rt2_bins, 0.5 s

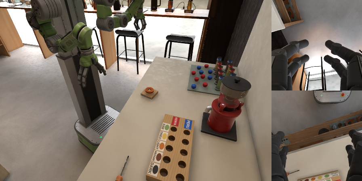R 338 -190 220, 0 0 -100, 0 100 0, 126, tips 18 -74 147, 18 74 147, -18 74 147, -18 -74 147. L 39 630 237, 0 0 -100, -100 -3 0, 33, tips 18 24 146, 18 -24 147, -18 -24 147, -18 24 147. Base. Camera 1026 -626 711, -52 60 -61, 78 63 -3

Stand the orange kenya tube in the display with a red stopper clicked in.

0 128 128 128 128 128 128 0 128 128 128 128 128 128 128 128 128 128 128 128 128 128 128 128 128 128 188 128 128 128 128 128 128 128 128 128 128 128 128 103 202 62
